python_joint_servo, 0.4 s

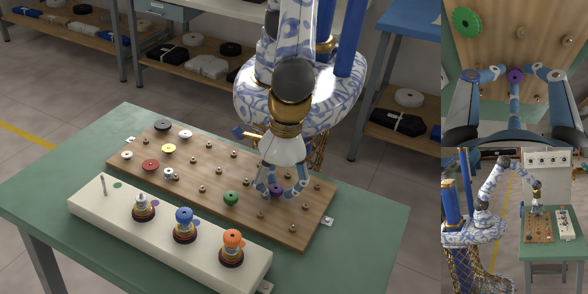R joints -24 30 -1 107 0 43 -134, 470 178 914, 0 -1 -100, -93 37 -1, 35, tips 0 -26 146, 22 13 146, -22 13 146. Torso joints 542. Base. Camera 1065 374 1498, -69 -38 -62, -50 87 2
arm.servo_j([-0.423, 0.519, -0.012, 1.869, -0.003, 0.753, -2.346])
arm.gripper.move(0.035)
arm.move_thumb(0.000, -0.026, 0.146)
arm.move_index(0.022, 0.013, 0.146)
arm.move_middle(-0.022, 0.013, 0.146)
torso.move(0.542)
base.move(0.000, 0.000, 0.000)

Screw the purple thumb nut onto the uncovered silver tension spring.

arm.servo_j([-0.423, 0.518, -0.012, 1.870, -0.003, 0.752, -2.346])
arm.gripper.move(0.012)
arm.move_thumb(0.000, -0.019, 0.147)
arm.move_index(0.016, 0.010, 0.146)
arm.move_middle(-0.016, 0.010, 0.146)
